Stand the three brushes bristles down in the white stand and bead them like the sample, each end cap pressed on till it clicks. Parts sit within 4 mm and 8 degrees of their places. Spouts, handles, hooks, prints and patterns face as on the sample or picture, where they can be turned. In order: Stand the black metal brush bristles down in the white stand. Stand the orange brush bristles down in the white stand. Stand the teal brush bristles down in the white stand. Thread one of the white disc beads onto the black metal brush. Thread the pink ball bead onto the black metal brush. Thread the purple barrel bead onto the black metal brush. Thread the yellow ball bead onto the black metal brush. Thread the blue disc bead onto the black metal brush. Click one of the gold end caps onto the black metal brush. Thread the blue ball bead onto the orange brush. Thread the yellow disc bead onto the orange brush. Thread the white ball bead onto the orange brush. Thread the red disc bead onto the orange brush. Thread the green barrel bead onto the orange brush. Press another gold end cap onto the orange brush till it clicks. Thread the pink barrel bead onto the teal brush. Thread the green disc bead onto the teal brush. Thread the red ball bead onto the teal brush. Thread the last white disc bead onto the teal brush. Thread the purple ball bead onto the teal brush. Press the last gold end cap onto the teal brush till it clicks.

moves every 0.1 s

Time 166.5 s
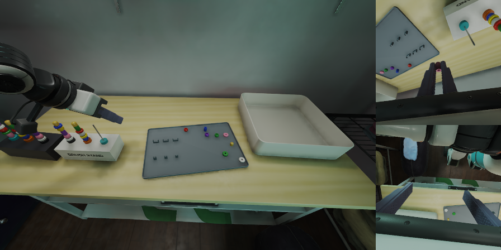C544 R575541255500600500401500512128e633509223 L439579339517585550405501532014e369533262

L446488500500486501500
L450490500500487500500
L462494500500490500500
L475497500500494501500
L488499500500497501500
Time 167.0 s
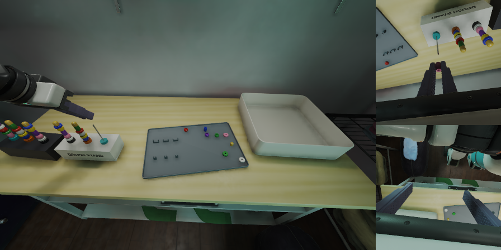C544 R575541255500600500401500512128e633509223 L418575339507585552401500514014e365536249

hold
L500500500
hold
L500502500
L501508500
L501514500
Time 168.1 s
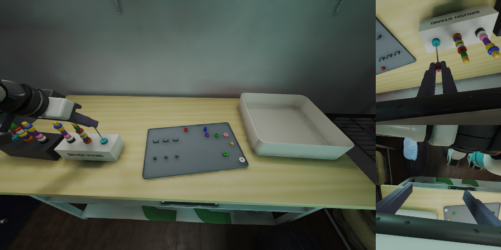C544 R575541255500600500401500512128e633509223 L418586340507585552401500514014e365537247

L500531500
L500535500
L500533500
L500525500
L500516499500500500519
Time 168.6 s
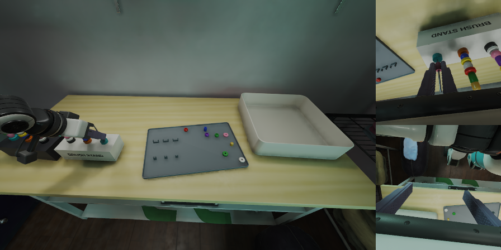C544 R575541255500600500401500512128e633509223 L418602339507585552401500514014e365538247

L500507500
hold
hold
hold
hold
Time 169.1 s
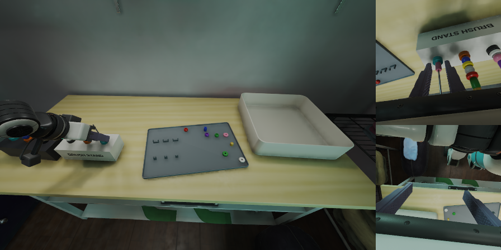C544 R575541255500600500401500512128e633509223 L418604339507585552401500514033e365539247

hold
hold
L500492500
L500481500
L500467500
L500455500
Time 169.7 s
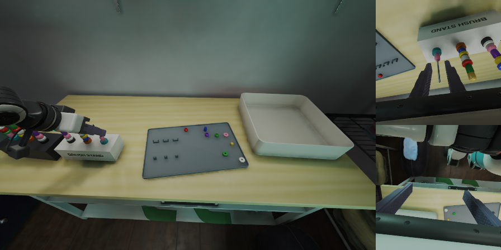C544 R575541255500600500401500512128e633509223 L418593339507585553401500514033e365538247

L500449500
L503451500
L518471500498500500500
Re500500501 L535493500495500500500e510489536
L546508499494500501500
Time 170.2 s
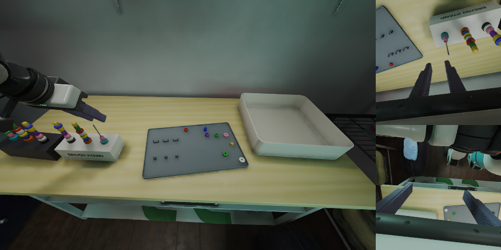C544 R575541255500600500401500512128e633509223 L429578339507587549401500514033e367535256

L549514499494500501500
L551519498493500501500
L551519498494500501500
L550519498494500500500e532494544
L550518498493500500500e536493542
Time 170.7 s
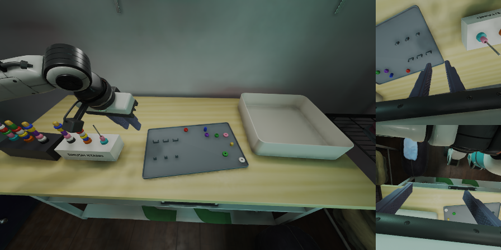C544 R575541255500600500401500512128e633510223 L456588338505593537401500513033e381531282

L551517498493500500500
L551518498494500500500
L550518498494501500500
L550517498494501501500
L551517498494500501500
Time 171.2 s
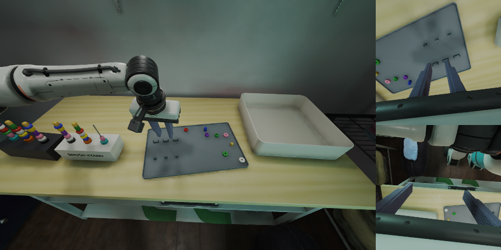C544 R575541255500600500401500512128e633509223 L484597336503597525401499514033e406531302

L551518498494500500500e550506521
L550517499494500500500e549505516
L550517499494500500500e549507512
L550517498494501500500
L550517498494501500500
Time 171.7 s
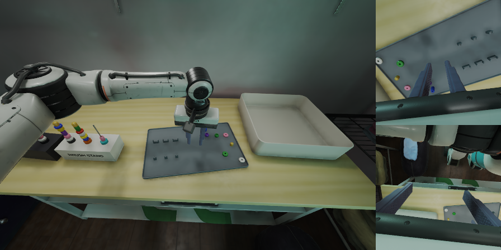C544 R575541255500600500401500512128e633510223 L512607335501599513401499514033e435536310

L551517498494500500500
L551517499494500500500
L549517499495500500500
L546515499495500500500
L535511499
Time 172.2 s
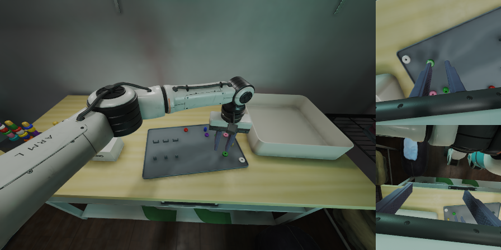C544 R575541255500600500401500512128e633510223 L539616333499600501401499513033e467543306

L522507500498500499500
L510503502
L503501501
hold
hold
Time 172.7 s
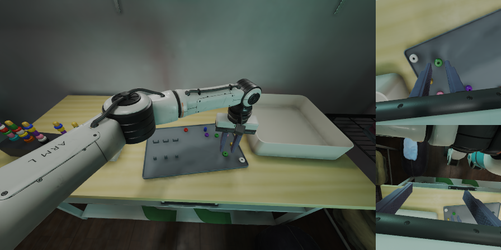C544 R575541255500600500401500512128e633510223 L543618333500600500401500513033e474545302

L499504501
L500509501
L500513500
L500515500e503503499
L500514500e502503499
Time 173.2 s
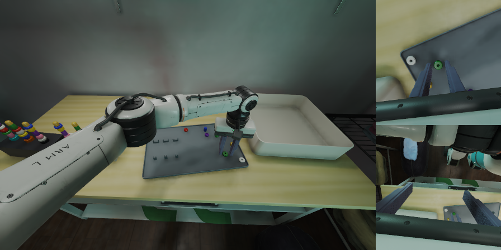C544 R575541255500600500401500512128e633510223 L542624334500600500401500513033e475547302

L500509500
hold
hold
L500500500500500500467
hold
hold
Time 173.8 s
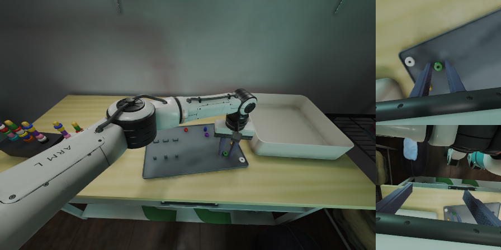C544 R575541255500600500401500512128e633510223 L543625333500600500401500513027e475548302

L500500500
hold
hold
L500492500
L498482500
L488471501
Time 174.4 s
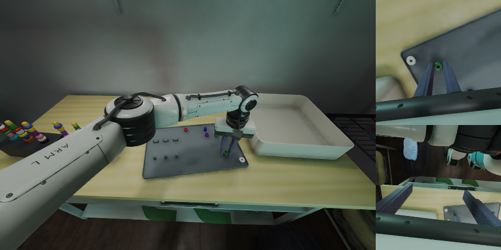C544 R575541255500600500401500512128e633510223 L542621333500600500401500513023e474546302

L476465501
L462469501
L453478501e450486514
L448482501
L447483501
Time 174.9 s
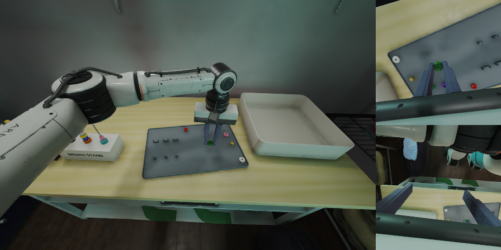C544 R575541255500600500401500512128e633509223 L524607334501600501401501513023e450537310

L448483501
L448483502
L448483502e453491494
L448483501e455489491
L448483501
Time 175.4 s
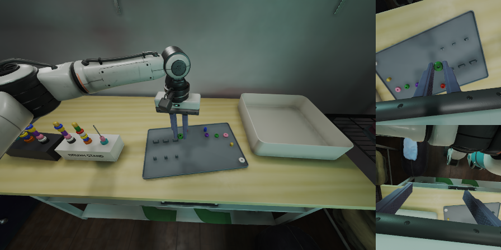C544 R575541255500600500401500512128e633510223 L493597336501600500401501513023e422534308

L448483502
L448483502
L448483502
L448482502e466491480
L449482501
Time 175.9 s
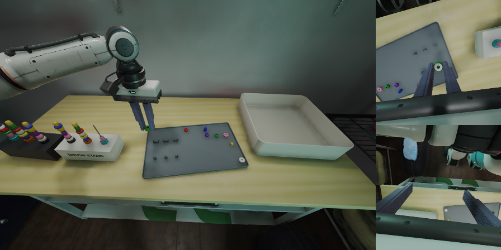C544 R575541255500600500401500512128e633510223 L467588337501600500401501513023e400530298

L449483501
L448484502
L448483502
L449484502
L449486502
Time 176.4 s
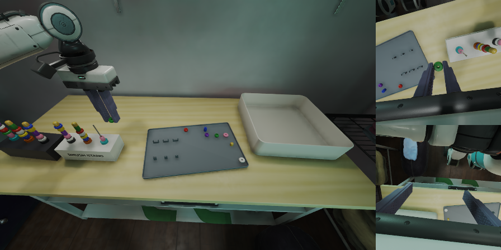C544 R575541255500600500401500512128e633510223 L438579338501600500401501514023e385529285

L451488501
L463492501e488496484
L477496501e493497490
L489499501
hold
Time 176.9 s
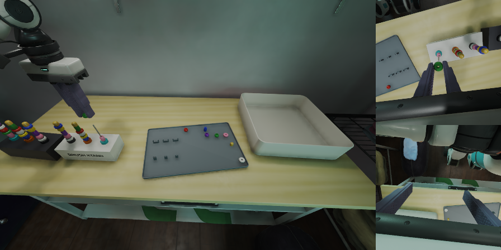C544 R575541255500600500401500512128e633510223 L418574339501600500401501513023e379529279

hold
hold
hold
L500507500
L500514500
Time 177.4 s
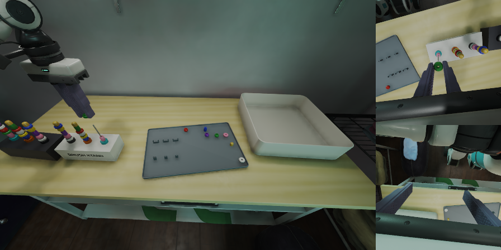C544 R575541255500600500401500512128e633510223 L418575339500600500401500513023e379529278

L500519500
L500521499
L500518499
L500515500
L500516500
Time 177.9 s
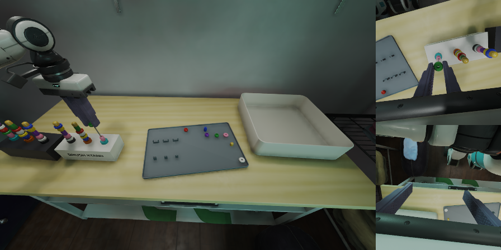C544 R575541255500600500401500512128e633510223 L418584339500600500401500513023e378533277

L500521500
L500526500
L500529500
L500523500
L500514500501500500512
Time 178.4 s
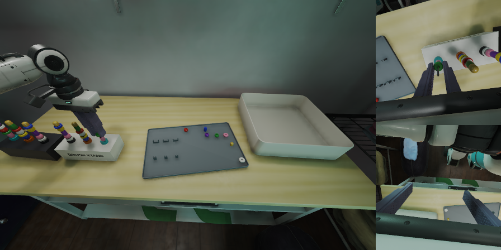C544 R575541255500600500401500512128e633510223 L418598339500600500401500513023e377537276

L500506500
L500502500500500500500
hold
hold
hold
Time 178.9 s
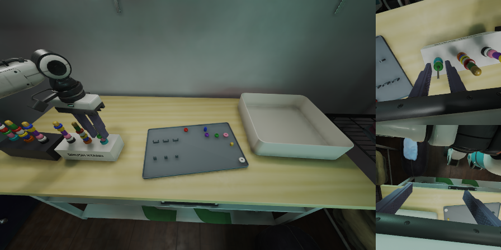C544 R575541255500600500401500512128e633510223 L418600339500600500401500513035e377537276

hold
hold
L500492500
L500482500
L500469501e502488502
L501458501
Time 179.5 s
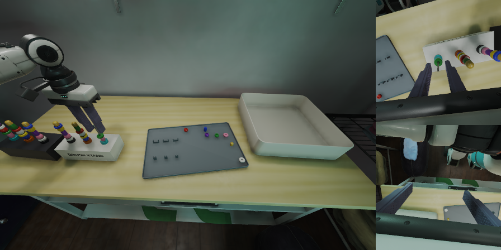C544 R575541255500600500401500512128e633510223 L418590339500600500401500513035e377535276

L505455501
L511463503
L524487509
L537511515
L543522517
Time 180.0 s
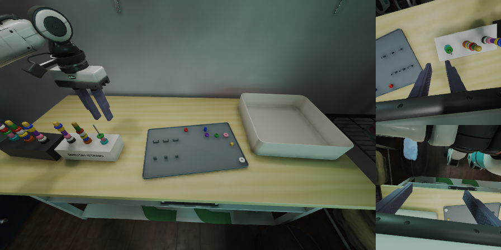C544 R575541255500600500401500512128e633510223 L429581343500600500401500514035e384531285

L544523517500500500496e526501526
L544523516
L544522517
L543523517
L543523517
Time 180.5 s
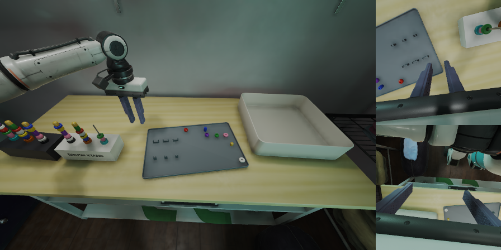C544 R575541255500600500401500512128e633509223 L455594352500600499401500514031e400533299

L543522516
L544522516
L543522517
L543522517e543506514
L543523517
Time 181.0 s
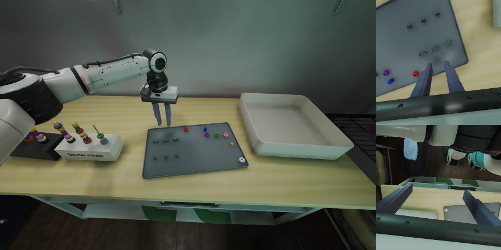C544 R575541255500600500401500512128e633509223 L479607361500600499401500513031e423538308

L543522517
L542521516
L539520515
L530515512
L518509508
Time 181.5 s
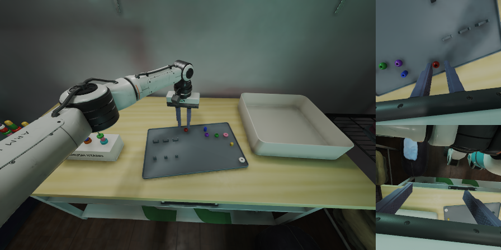C544 R575541255500600500401500512128e633509223 L499617368500600499401500513031e452544309

L508504505
hold
hold
hold
L500508500
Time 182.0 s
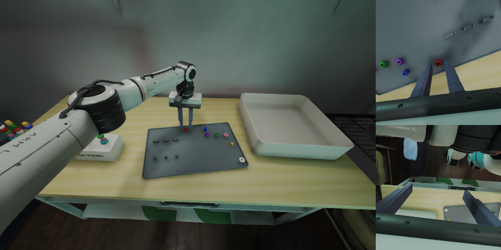C544 R575541255500600500401500512128e633510223 L501618369500600500401500514031e456545308

L500516500
L500517500
L500513500
L500508499
hold
